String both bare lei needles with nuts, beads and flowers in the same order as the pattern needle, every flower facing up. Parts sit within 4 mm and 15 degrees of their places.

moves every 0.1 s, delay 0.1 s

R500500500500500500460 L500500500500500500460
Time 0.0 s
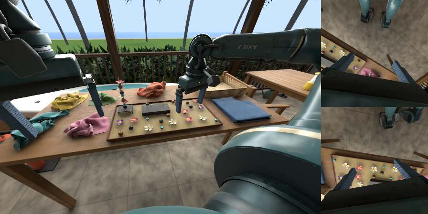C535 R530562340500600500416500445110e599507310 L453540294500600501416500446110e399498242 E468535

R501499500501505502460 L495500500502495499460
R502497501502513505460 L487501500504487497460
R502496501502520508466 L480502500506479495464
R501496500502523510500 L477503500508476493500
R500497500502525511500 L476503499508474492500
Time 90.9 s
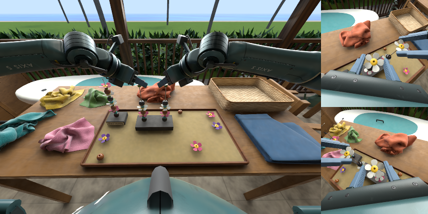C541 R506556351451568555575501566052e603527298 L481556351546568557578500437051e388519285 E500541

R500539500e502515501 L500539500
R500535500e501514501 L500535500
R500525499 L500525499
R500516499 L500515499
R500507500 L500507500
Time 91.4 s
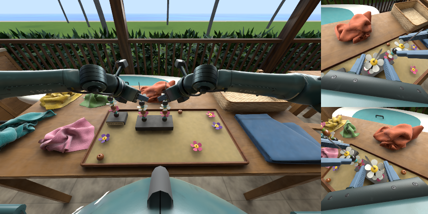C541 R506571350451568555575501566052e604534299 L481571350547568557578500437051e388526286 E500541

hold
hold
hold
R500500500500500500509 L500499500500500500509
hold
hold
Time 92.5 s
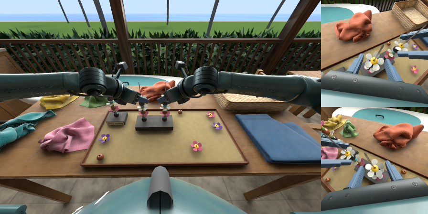C541 R507570349451568555575501566061e606533297 L479572349547568557578500437060e385527284 E500541

R523484491500502500500 L477507473500503500500
R533492499500505500500 L473513468500504500500
R536505512500509500500 L471519466500505500500
R531518523500512499500e509506492 L471522467500506500500
R523528530499515499500 L471524468500507500500
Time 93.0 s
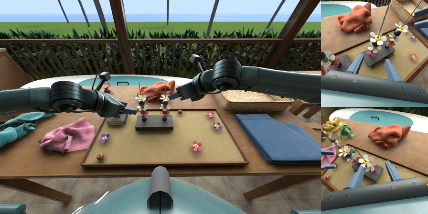C541 R521567350456567559581501559061e614533290 L466577333550567554574500432060e373533264 E500541

R518531532500516500500 L471525468499508500500
R515534531500516500500 L471525467499508500500
R512536529500516500500 L472525467500507500500
R510539526500513500500 L472526468500506501500
R507542523500509500500e487518510 L472527468500506501500
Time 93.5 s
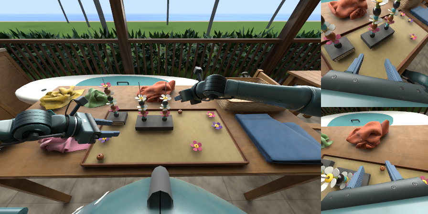C541 R529584366474568568594501534061e609542295 L451590316556568548565500424060e367540236 E500541

R505540517500506500500 L475525471500506500500
R502535511 L478523476500504500500
R501528505 L484519483500503501500e504503476
R500520502 L491515489e502503486
R500512500 L495510495
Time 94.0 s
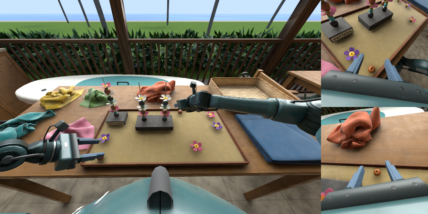C541 R531602372479568570596502527061e605550297 L440602304559568543559500419060e368543219 E500541

R500507500 L498507498
hold
R500501500 L500501500
hold
hold
R500500500500500500477 L500500500500500500478
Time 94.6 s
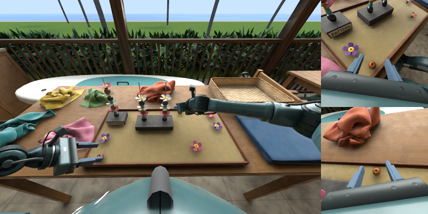C541 R531605372479568570596501527061e605551297 L439604303559568543559501419060e368543219 E500541

hold
hold
hold
hold
hold
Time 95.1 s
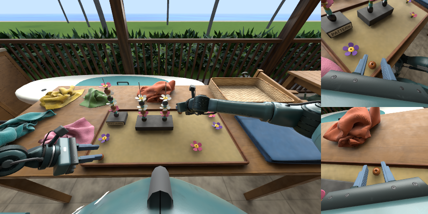C541 R531605372479568570596501527038e605551297 L439604303559568543559501419038e368543219 E500541

R500505500 L500505500
R500515500 L500515500
R500521500 L500521500e497495514
R500519500 L500519500e497494515
R500512500 L500512500e498495511
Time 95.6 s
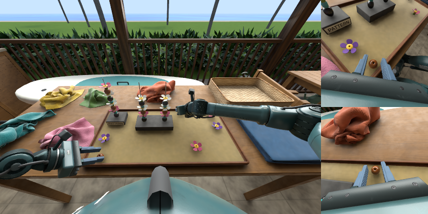C541 R531612373479568570596501527038e604555297 L439611303559568543559500419038e367541224 E500541

R500507500 L500507500
R500503500 L499503500
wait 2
L500500500
hold
R500500500501500499497 L500500500500500500497
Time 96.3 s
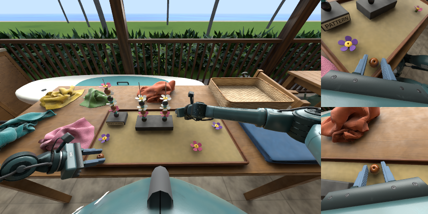C541 R531614373479568570596501527038e604556297 L439613303559568543559500419038e367541226 E500541

hold
R499500500500500500497 L500500500500500500497
R500500500
R500500500500500500497 L500500500500500500497
hold
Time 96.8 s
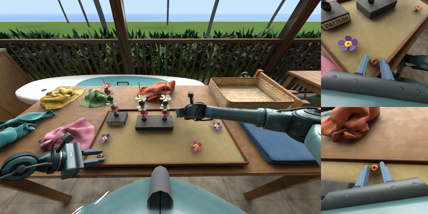C541 R531614373479568570596501527029e604556297 L439613303559568543559500419029e367541226 E500541

R500500500500500500497 L500500500500500500497
hold
L500500500500500500497
R500500500500500500497
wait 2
R500499500
R500498500 L500499500
R500495500 L501496501500499499500
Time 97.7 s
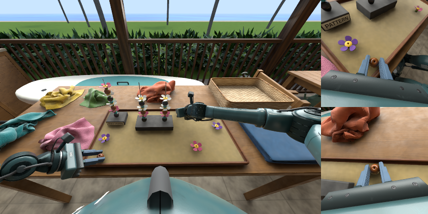C541 R531613372480568570596501527027e604556297 L439613303559568543559500419027e367541225 E500541

R500492500500499500500 L502491503
R499485500500498500500 L506485507500499500500
R498477499500497500500e504483501 L510477512
R497467498500496500500 L515469517500498500500
R496460497500495500500 L518463521500496500500
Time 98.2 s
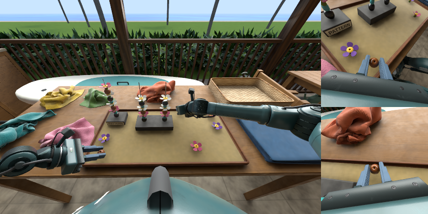C541 R530606372477568570595501530027e605549297 L442606307559568544560500420027e367541228 E500541

R495456496500494500500 L519459523500496500500
R493455495500493500500 L519457523500496500500
R492455494500492500500e505475498 L519457523500495500500
R491455493500491500500e504474497 L519456523500494500500e501495520
R491456492500491500500e503476497 L519456522500494499500e505490536
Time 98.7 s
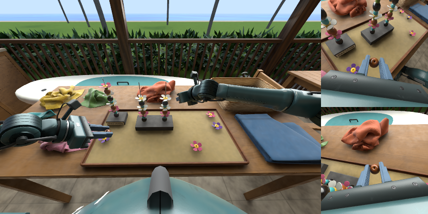C541 R527583369469568567591501542027e608537295 L452584318555568549566500425027e367539242 E500541

R490457491500491500500 L520457522500495500500e507484538
R488456490500492500500 L521457524500495500500
R487459488499492500500 L520459524500495500500
R485459487499492500500 L521459525500495500500
R483460485500492500500 L522460526500495500500
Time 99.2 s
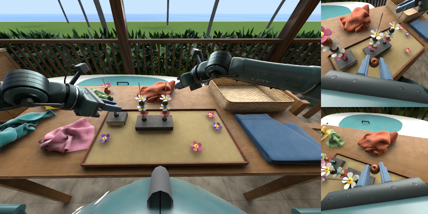C541 R521560364459568561583501555027e608527294 L463562330550568553573500432027e373530263 E500541

R480462483500493500500 L524463528500496499500
R476466480500493500500 L526467530501496500500e525475535
R475475479500494500500e490483503 L526474530501497500500e526477532
R476487479500496500500 L524483528
R481498484 L519493522500499500500
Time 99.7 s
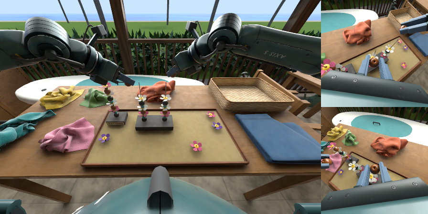C541 R510544354452568556576500565027e604519296 L476544345547568557577500437027e385518281 E500541

R487505490 L513501515
R494507495500499501500 L507504509
R497505498 L503504504
R499503500500500500500 L501503502
hold
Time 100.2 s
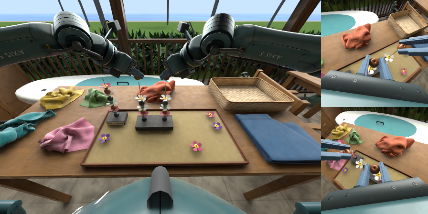C541 R505545350451568555575501566027e602519297 L481545351546568557578500437027e389518285 E500541

hold
hold
R500501500 L500501499
R500503500 L500503499
R500505500 L500505499
R501506500 L500506500
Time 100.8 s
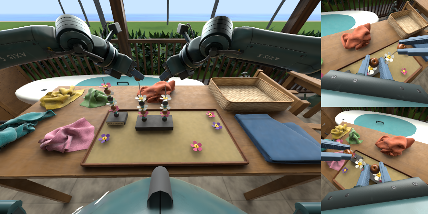C541 R505547350452568555575500566027e602520297 L481546351546568557578500437027e389519285 E500541

R500506500 L500506500
R500506500 L500506500
R500505500 L500505500
hold
hold
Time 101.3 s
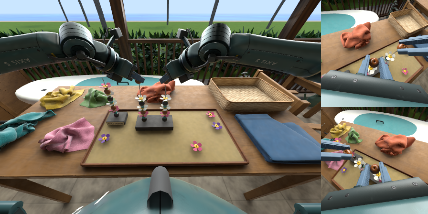C541 R505549350452568555575500566027e602521297 L481549351546568557578500437027e389520285 E500541

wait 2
R500506500 L500507500
R500514500 L500514500
R500524501 L500524500
R500530500 L500529500e498510501
R500531500 L500531500e498510501
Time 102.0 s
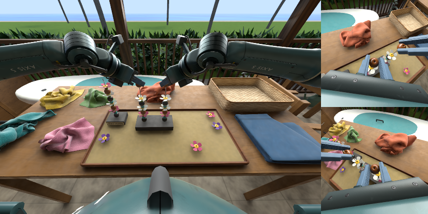C541 R505556350452568555575500566027e603525298 L481556351546568557578500437027e388523286 E500541

R500528500 L500527499e498510501
R500520500 L500520500e498509501
R500512499 L500512500e498505500
R500506500 L500506500
R500502500
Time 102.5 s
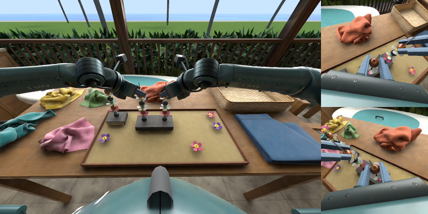C541 R505567350452568555575501566027e603530299 L481567351546568557578500437027e388527286 E500541

hold
hold
R500499500500500500538 L500500500500500500538
hold
hold
hold
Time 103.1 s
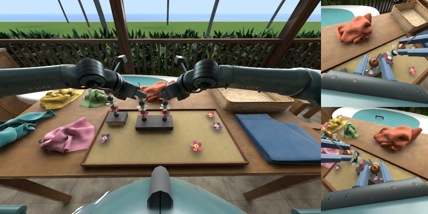C541 R505567350452568555575501566040e603530299 L481567351546568557578500437045e388527286 E500541

hold
hold
hold
hold
R502499498 L498498497
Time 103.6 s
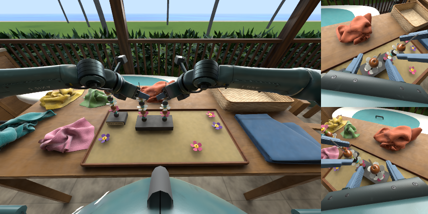C541 R505567350452568555575501566065e603530299 L481567351546568557578500437065e388527286 E500541

R506496495 L495496493
R513494492500501500500 L495494485
R521494489500502500500 L497493476
R531499490500504500500e524498479 L507497469
R540505495500505500500e529502473 L522504467
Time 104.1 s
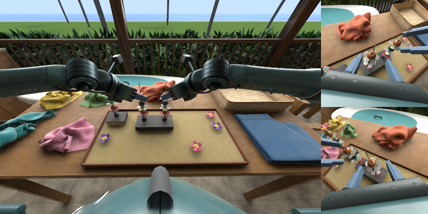C541 R514565346453568557577500563065e611529293 L480564342546568557578500437065e385526283 E500541

R544512501500505500500e529507471 L535511470
R545516506499506500500 L541515475
R543519509499506500500 L543518480
R542520512500507500500 L544519484e542504534
R541521514500507500500 L545519486e546505532
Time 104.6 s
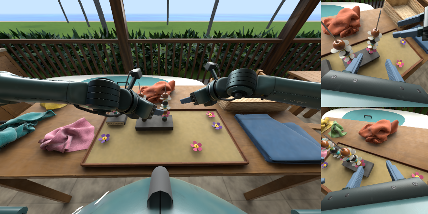C541 R536573349459568561584501555065e623534279 L501572329547568557578500437065e400527298 E500541

R540522515500507500500 L545520488e548509529
R539523516500507500500 L544522488e550513525
R539523517500507500500 L543523488
R538525516500507500500 L542524488
R537525516500507500500e504505491 L541525488
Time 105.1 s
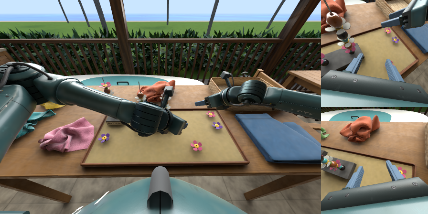C541 R557585358467568566590501544065e628539271 L524583323547568557578499437065e426533310 E500541

R536527516500506500500e503502494 L540528487
R535528516500505500500e501505496 L538530486
R530528514500504499500e501507498 L532530487
R524526511 L525528490
R515522507500501500500 L516524493
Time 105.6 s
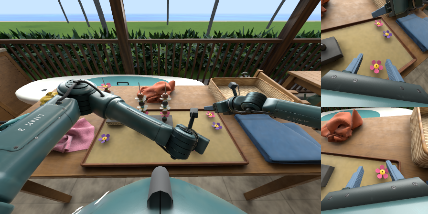C541 R573599365473568568593501536065e629542269 L542599316547568557578499437065e447545312 E500541

R508516503 L508518496
R503511501 L504511497
R501506500 L501506499
R500503500 L500503499
L500502500
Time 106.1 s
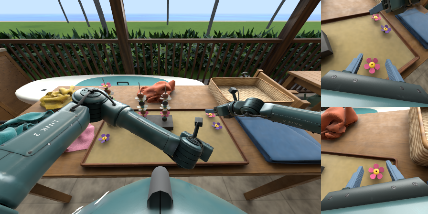C541 R575605366473568568593501536065e629544269 L544604315547568557578499437065e450550311 E500541

hold
L500500500
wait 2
R500510500500501500497 L500510500500500499497
R500520500500501500496 L500519500500500499496e502510498
R500522500500500500500 L500521500500500500500e503510498
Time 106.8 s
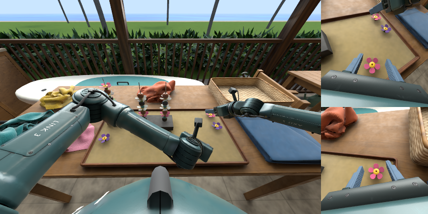C541 R575607366473568568594501535061e628546270 L544607315547568556578499437061e451552311 E500541

R500515500501500500497 L500515500500500500497e502508498
R499509500 L499510499e500505499
R500505500500500500497 L499506500500500500497
hold
R501500500500500500497 L501501500500500500497
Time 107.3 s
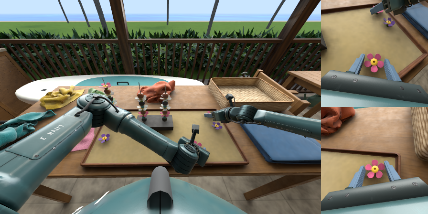C541 R575613366473568569594501535055e627547271 L544613315547568557578499437055e451554310 E500541

hold
R500500500500500500497 L500500500500500500497
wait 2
R500499500 L500499500
R499497500 L500497500
R498493500 L498493501
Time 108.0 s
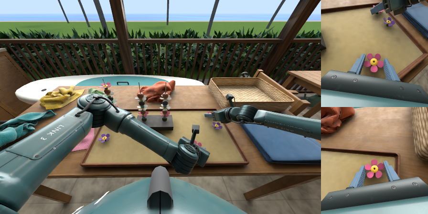C541 R575613366473568569594501535051e627547271 L544613315547568557578499437051e451554311 E500541

R495488499 L495488503
R488479498500499500500 L489479506
R481470496500498500500 L483470509
R474462494500496500500e500486503 L477462512e473471503
R469457493500495500500 L473458515e466465502
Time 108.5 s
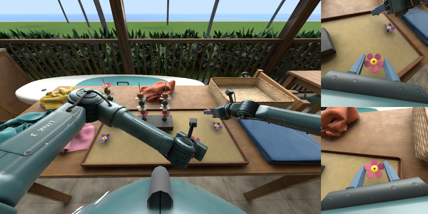C541 R569603365472568568593501537051e628544271 L539603318547568557578499437051e442546312 E500541

R467455493500494500500 L470456516
R466456493500493500500 L469457517
R466456493500493500500 L469457517
R466456492500493500500 L469457517e461468487
R465456492500492500500e491481513 L468458518
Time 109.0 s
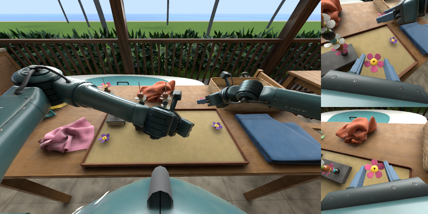C541 R552580361465568565588501548051e625536275 L523580326547568557577499437051e422529308 E500541

R465456492500492500500 L467459518
R464458492500492500500 L466460519
R462459492500493500500 L466460520
R461461492500493500500 L465462520e468484477
R459463492500494500500 L463464521e470486476
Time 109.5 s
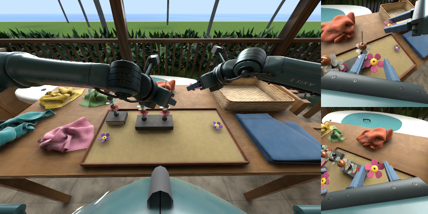C541 R533557356456568559581500559051e618526284 L505558336547568557577499437051e403518297 E500541

R456467491500495501500 L461467523
R454473490500495500500 L461471523
R458481491500497500500 L463479522
R464491493 L469488519
R474500495 L478498514
